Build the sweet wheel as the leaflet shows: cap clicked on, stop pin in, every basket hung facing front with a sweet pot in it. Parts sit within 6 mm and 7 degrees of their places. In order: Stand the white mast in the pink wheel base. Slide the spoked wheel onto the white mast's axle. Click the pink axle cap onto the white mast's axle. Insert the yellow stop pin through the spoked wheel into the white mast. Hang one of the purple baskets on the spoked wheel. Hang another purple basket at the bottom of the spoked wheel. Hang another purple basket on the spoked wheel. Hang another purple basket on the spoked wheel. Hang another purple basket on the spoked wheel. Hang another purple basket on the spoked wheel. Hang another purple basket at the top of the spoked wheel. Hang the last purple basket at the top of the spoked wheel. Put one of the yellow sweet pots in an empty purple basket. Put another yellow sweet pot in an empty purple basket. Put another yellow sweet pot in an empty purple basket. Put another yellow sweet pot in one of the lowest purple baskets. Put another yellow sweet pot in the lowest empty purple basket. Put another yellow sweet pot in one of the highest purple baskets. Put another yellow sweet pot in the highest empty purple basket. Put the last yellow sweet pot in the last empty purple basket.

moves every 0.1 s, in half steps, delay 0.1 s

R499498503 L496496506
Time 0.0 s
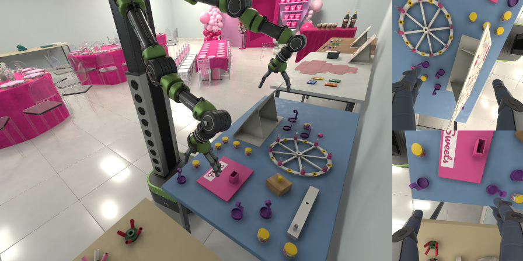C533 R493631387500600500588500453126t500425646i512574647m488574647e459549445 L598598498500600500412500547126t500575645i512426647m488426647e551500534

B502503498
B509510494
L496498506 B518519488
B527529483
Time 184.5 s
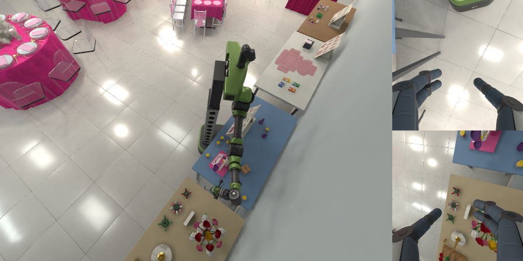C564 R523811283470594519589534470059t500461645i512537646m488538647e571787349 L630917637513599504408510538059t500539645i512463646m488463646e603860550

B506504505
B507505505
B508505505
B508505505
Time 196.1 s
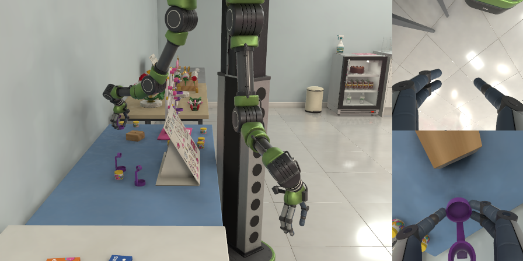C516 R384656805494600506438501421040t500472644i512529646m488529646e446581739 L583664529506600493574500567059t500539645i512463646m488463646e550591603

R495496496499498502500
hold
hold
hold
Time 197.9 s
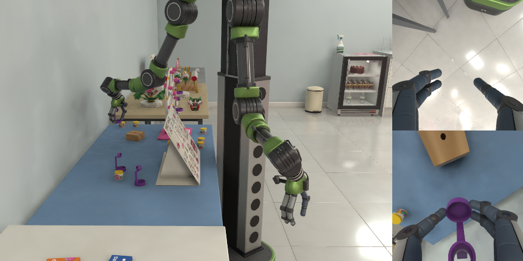C516 R382645804493600505440500420040t500472644i512529646m488529646e445573739 L583654529506600493574500567059t500539645i512463646m488463646e550583604

R503440500e500440500 L502440501e501440498
R502440501e500440500 L502440501e501440498
R502442501e499440502 L503444500e500440497
R502452501e496438502 L503454500e501440496
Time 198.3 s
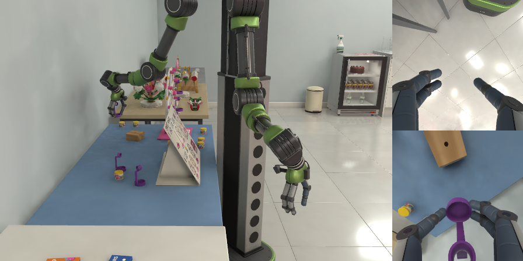C516 R382636804493600505440500420040t500472644i512529646m488529646e445563739 L583644529506600493574500567059t500539645i512463646m488463646e550574604

R503468500e497456500 L503470500e501456496
hold
hold
hold
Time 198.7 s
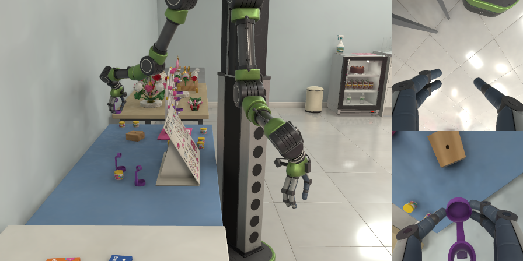C516 R382631804493600505440500420040t500472644i512529646m488529646e445556739 L583640529506600493574500567059t500539645i512463646m488463646e550566603

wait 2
R502498501
B497507500
B491519501
L504502498 B485534502
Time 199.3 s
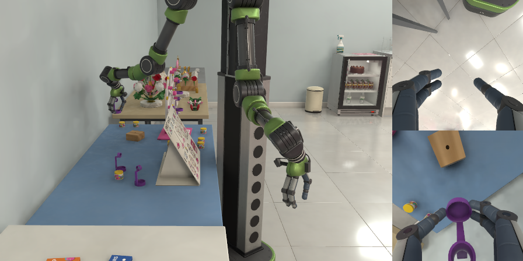C516 R383631803493600505440500420040t500472644i512529646m488529646e446556739 L584639529506600493574500567059t500539645i512463646m488463646e551566603

L511506493502500501500 B480545502
B477552502
L507504495 B476554502
B478550502
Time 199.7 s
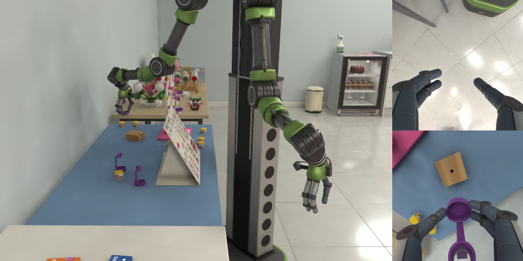C516 R398631793493600505440500420040t500472644i512529646m488529646e462556728 L601639519506600493574500568059t500539645i512463646m488463646e567566593

B482541502
B487528502
B494514501
hold
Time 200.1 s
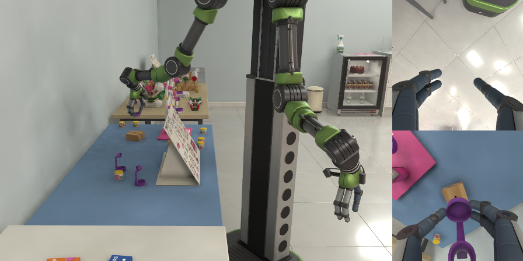C516 R415630781492600506441500420040t500472644i512529646m488529646e477555718 L619640509506600494573500568059t500539645i512463646m488463646e584566583

hold
hold
hold
hold
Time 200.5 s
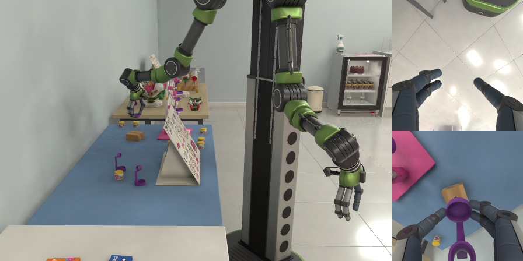C516 R414631782493600505440500420040t500472644i512529646m488529646e478555718 L618639509506600493573500568059t500539645i512463646m488463646e585566583

R515492489499504502500
R524494478499512502500
R540490458499524502500
R561486436496536502500
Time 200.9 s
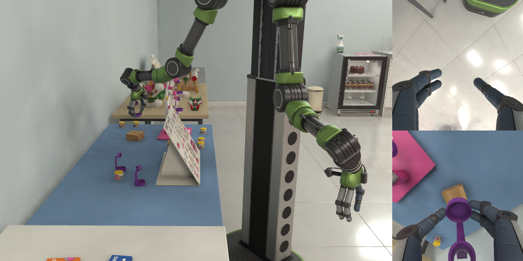C516 R416630780493600505439499421040t500472644i512529646m488529646e479556717 L619639509506600494573500568059t500539645i512463646m488463646e585566583

R586476413495548503500
R608468395493556505500
R624460392493556505500
R634456398495550503500
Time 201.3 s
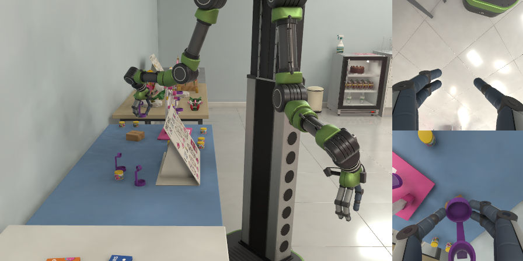C516 R426628769492600505423497436040t500472644i512529646m488529646e490562709 L618639509506600493573500568059t500539645i512463646m488463646e585566583

R642452420
R651450447497516497500
R659444479498492496500
R662442505498472496500
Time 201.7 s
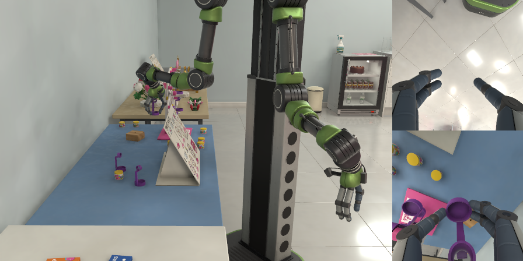C516 R447621755491599505412494453040t500472644i512529646m488529646e508567697 L619639509506600494573500568059t500539645i512463646m488463646e585566583

R655442533499454494500
R642446551502442494500
R615454562504434493500
R590464564502430491500
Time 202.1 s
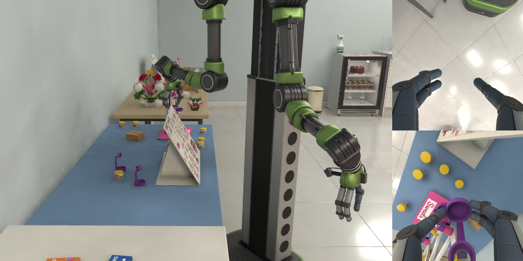C516 R471612758492600503422495438040t500472644i512529646m488529646e522568686 L619639509506600494573500568059t500539645i512463646m488463646e585566583

R562474563502428491500
R542480559502426491500
R527486551501426493500
R515490544501428496500
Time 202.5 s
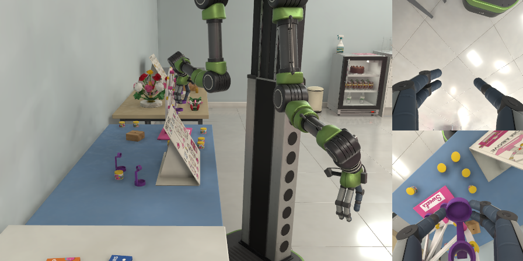C516 R482607767495600500450497413040t500472644i512529646m488529646e524567682 L619639509506600494573500568059t500539645i512463646m488463646e585566583

R505492535500434497500
R494494526501442498500
R482496516500460500500
R474498509t500510498
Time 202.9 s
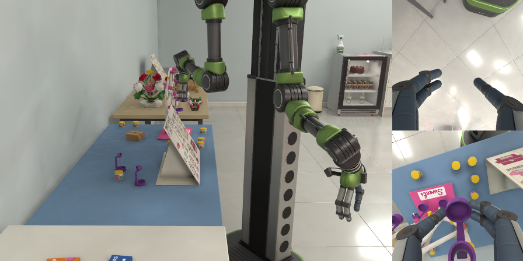C516 R484606772497600498484498401040t500472644i512529646m488529646e522567682 L619639509506600494573500568059t500539645i512463646m488463646e585566583

R478500505502490501500
hold
hold
hold
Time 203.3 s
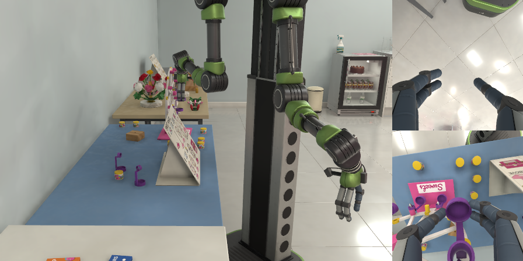C516 R480606774497600498494498400040t500471645i512529646m488529646e522568683 L619639509506600494573500568059t500539645i512463646m488463646e585566583

Ri500491499
Rm500491498
Ri500492498
Rt500510498
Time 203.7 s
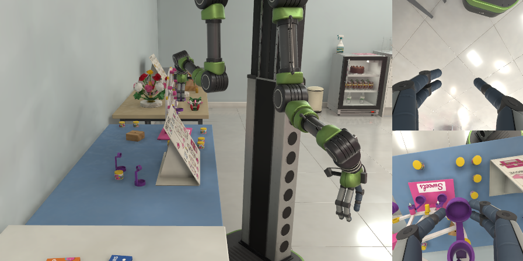C516 R480606773497600499494499400040t500471645i512529647m488529646e522568683 L619639509506600494573500568059t500539645i512463646m488463646e585566583

R499500502
R497500503
Rt500509498m500492498
hold
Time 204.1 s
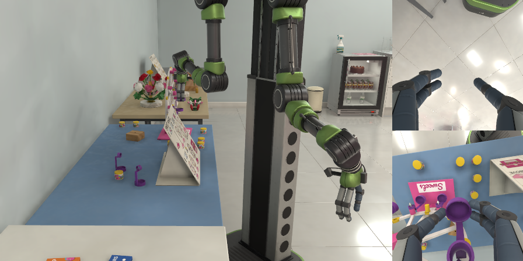C516 R480606774497600499494499400040t500471645i512528646m488529646e522568683 L619639509506600494573500568059t500539645i512463646m488463646e585566583

hold
R497504503t500510498
R491508505
R485510506
